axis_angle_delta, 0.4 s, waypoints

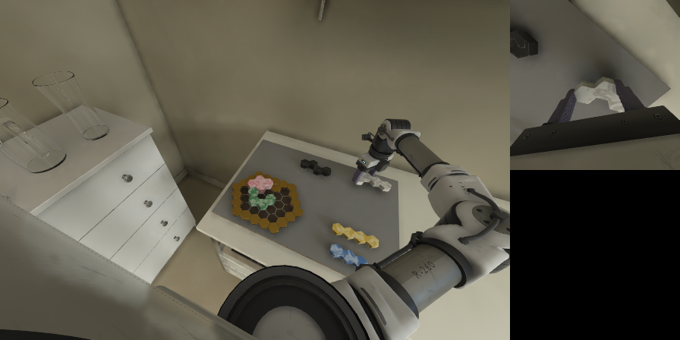R 845 -177 50, -1 -1 -100, 71 -70 0, 70. Base. Camera 242 31 624, 61 26 -75, 40 -92 0

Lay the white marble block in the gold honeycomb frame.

position: -5.3 6.6 3.6; rotation: -0.01 0.02 1.00 16.7; gripper: 6.0
base: -0.1 0.0 0.0
